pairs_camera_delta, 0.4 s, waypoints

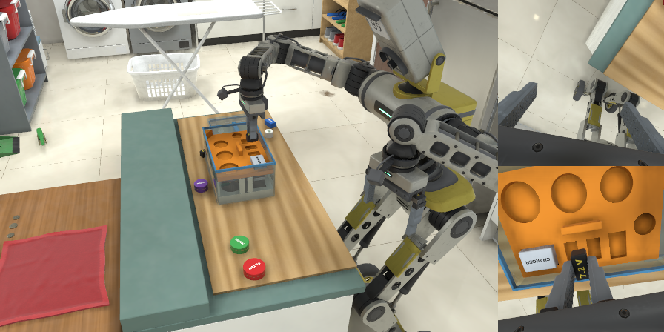R 8 -102 1384, 1 83 56, -28 -53 80, 19. L 293 96 950, 2 83 56, -51 -48 71, 110. Base. Camera 871, -2 -83 -56

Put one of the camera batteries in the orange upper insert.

R: position x=-2 y=-11 z=+18 rotation rx=+0.4 ry=+0.9 rz=+0.5 grip=-11 | L: position x=+0 y=+0 z=+0 | base forward=+0 left=+0 turn_left=+0.0
